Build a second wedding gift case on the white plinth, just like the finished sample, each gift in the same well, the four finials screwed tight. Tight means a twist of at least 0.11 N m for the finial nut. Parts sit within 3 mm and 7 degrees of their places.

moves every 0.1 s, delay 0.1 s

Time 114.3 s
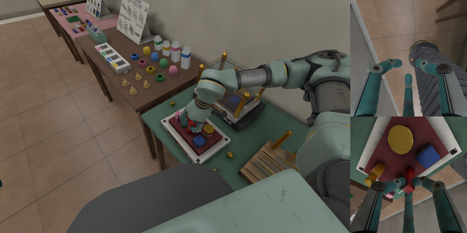C552 R516632342483598510436497423019t500483646i515508646m484509646e596562333 L396593266500600500546500589035t500525646i521487647m478487647e358542207

R501505499
hold
hold
hold
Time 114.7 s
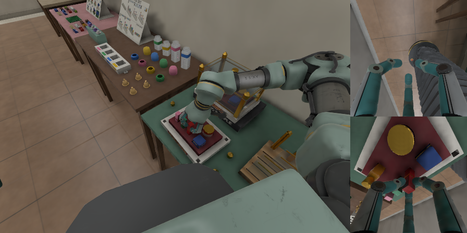C552 R516634342483598510437497422019t500484646i515509646m484510646e595563333 L396593266500600500546500589035t500525646i521487647m478487647e358542207

hold
R500504499
R500508499
R500510499
R501510499
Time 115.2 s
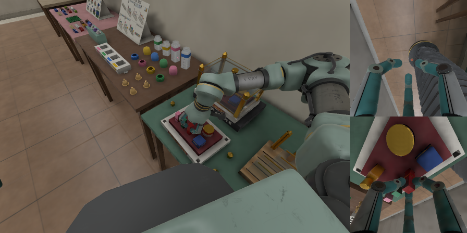C552 R516636342483598510437497422019t500484646i515509646m484510646e595563333 L396593266500600500546500589035t500525646i521487647m478487647e358542207

hold
Rt500507496i490496495m510494495
Rt500502499i496498499m503498499
Rt500499500i501500500m499500500
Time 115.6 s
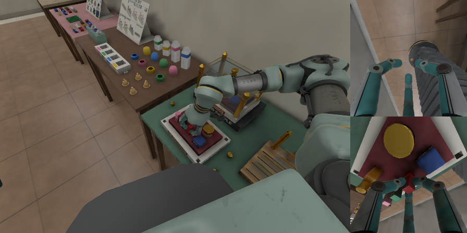C552 R516638342483598510437497422019t500484646i515509646m484510646e595565333 L396593266500600500546500589035t500525646i521487647m478487647e358542207

Rt500498500i502501500m498501500
Rt500497500i503502500m498502500
Rt500496500i504502500m497502500
Rt500494500i505503500m496502500
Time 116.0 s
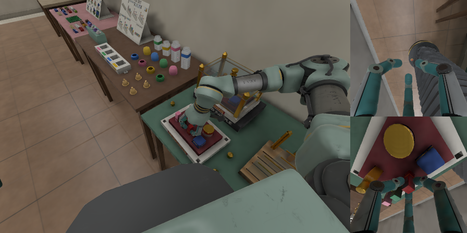C552 R516638342483598510437497422025t500481646i517510646m481511647e595565333 L396593266500600500546500589035t500525646i521487647m478487647e358542207

R500499500
Rt500496500
hold
hold
hold
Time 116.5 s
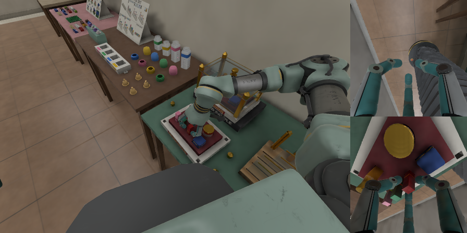C552 R516638342483598510437497422035t500475646i522513646m478513647e595565333 L396593266500600500546500589035t500525646i521487647m478487647e358542207

R500493499
R500486499
R500472499e502483501
R501463499e502476501
R501462499
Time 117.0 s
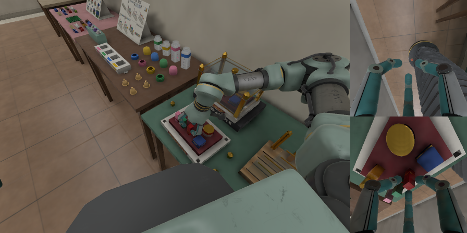C552 R516635342483598510437497422035t500474646i522513646m478513647e595563333 L396593266500600500546500589035t500525646i521487647m478487647e358542207

R501469499
R500480499
hold
hold
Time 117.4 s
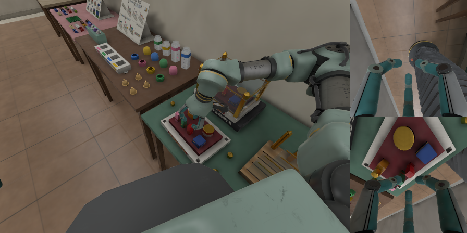C552 R516624342483598510437497422035t500474646i522513646m478513647e596557333 L396593266500600500546500589035t500525646i521487647m478487647e358542207

hold
hold
hold
R501500499 B501503494
B504509483
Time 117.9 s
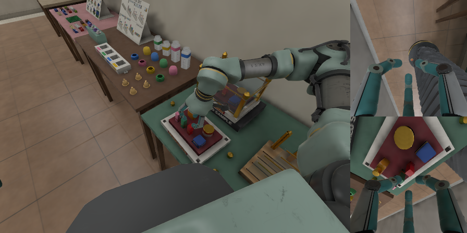C552 R516623342483598510437497422035t500474646i522513646m478513647e596556333 L396593266500600500546500589035t500525646i521487647m478487647e358542207

B507515470
B510521459
B513526449
B515530439
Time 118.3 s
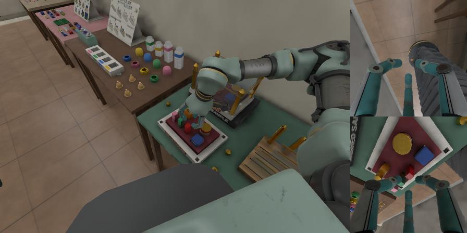C552 R513620341483598510436497423035t500474646i522513646m478513647e592553330 L391589266500600500547500588035t500525646i521487647m478487647e352538208

B517533431
B518536425
B520539422
B520540420
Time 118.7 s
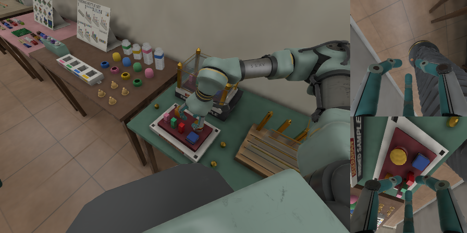C552 R519620343483598510435497424035t500474646i522513646m478513647e598552332 L396589271500600500548500587035t500525646i521487647m478487647e356538213

B520539420
B520538422
B519536426
B517533432
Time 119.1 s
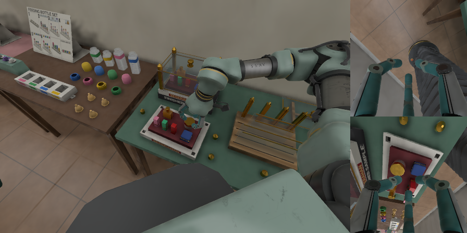C552 R521620344484598511434497425035t500474646i522513646m478513647e600553332 L398589272500600500549500587035t500525646i521487647m478487647e358538215

B515529441
B512525450
B509519461
B506513472
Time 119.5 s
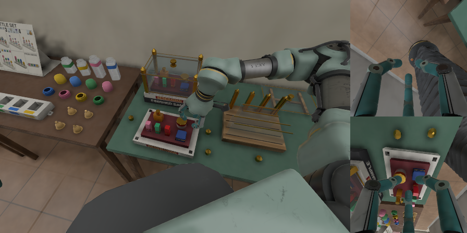C551 R519623345483598510435497424035t500474646i522513646m478513647e599556334 L397592271500600500548500588035t500525646i521487647m478487647e358541213

B503507485
hold
hold
hold
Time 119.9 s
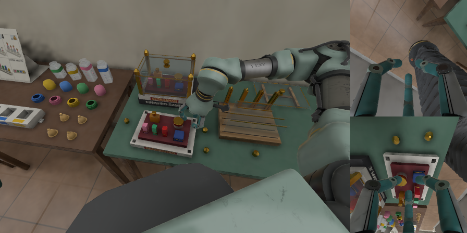C552 R513619344483598510437497423035t500474646i522513646m478513647e593551335 L392588268500600500546500589035t500525646i521487647m478487647e354537210

hold
hold
R505498504500501500500
R512497510499502499500
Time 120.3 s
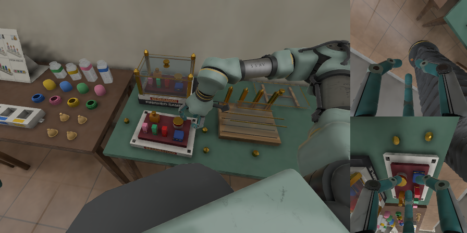C552 R519619339483598510436497423035t500474646i522513646m478513647e598551329 L397588264500600500547500588035t500525646i521487647m478487647e358537206

R525493522498503498500
R537490533497505497500
R549487544497507496500
R556485551496508495500
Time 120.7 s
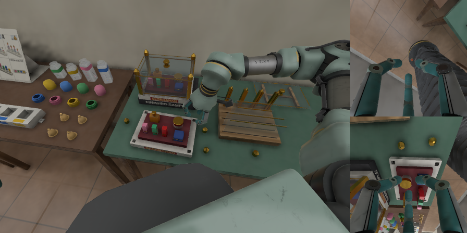C552 R525617344485599509434497425035t500474646i522513646m478513647e602550327 L397588264500600500547500588035t500525646i521487647m478487647e358537206

R561484556496508495500
R563483558496509494500
R564483558496509494500
R563482557496509494500e498486501
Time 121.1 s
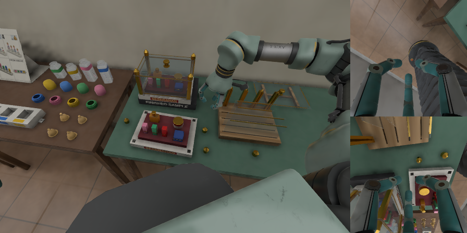C552 R543613361491599505427497431035t500474646i522513646m478513647e608547322 L397588264500600500547500588035t500525646i521487647m478487647e358537206

R560484553496508494500e493487505
R553485548497508495500e489486507
R542488538498506496500e488489508
R530491527499504497500e489494508
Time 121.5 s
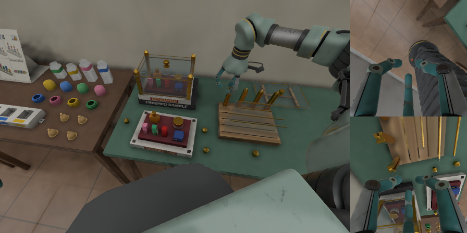C552 R559611382497600501422498438035t500474646i522513646m478513647e605546327 L395591267500600500546500589035t500525646i521487647m478487647e357540209

R517494515
hold
R503499501501501499500
hold
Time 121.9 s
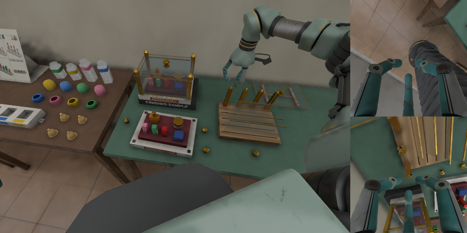C552 R566609389499600500420499441035t500474646i522513646m478513647e602544329 L395591267500600500546500589035t500525646i521487647m478487647e357540209

R501499499
hold
hold
hold
R500506499
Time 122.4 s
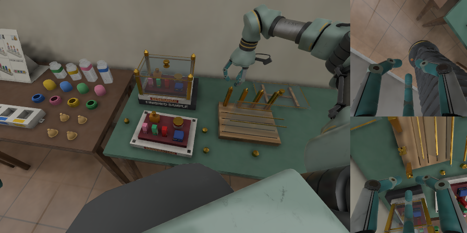C552 R567609389500600500419500441035t500474646i522513646m478513647e602544329 L395591267500600500546500589035t500525646i521487647m478487647e357540209

R500513499500501500500
R500524498
R500532498
R501537498
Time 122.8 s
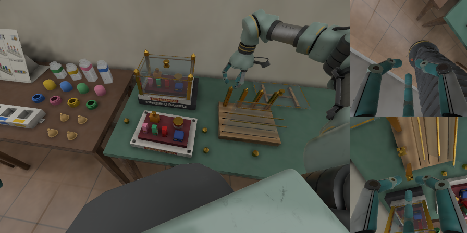C552 R567613389500600500419500442035t500474646i522513646m478513647e602546329 L395591267500600500546500589035t500525646i521487647m478487647e357540209

R501537499
R500531499
R500523499
R500513499
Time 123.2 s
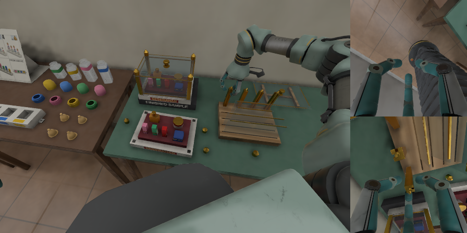C552 R567624389500600500419500442035t500474646i522513646m478513647e602551329 L395591267500600500546500589035t500525646i521487647m478487647e357540209

hold
R500502499
Rt500503501i497498501m504498500
Rt500511501i491495501m509494500
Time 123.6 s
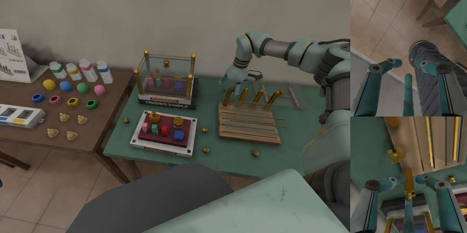C552 R567627389500600500419500442035t500474646i522513646m478513647e601553330 L395591267500600500546500589035t500525646i521487647m478487647e357540209

Rt500503499i496497498m505497498
Rt500502500i497498500m503499500
Rt500502499i497498499m502499499
Rt500509498i491495497m508495497
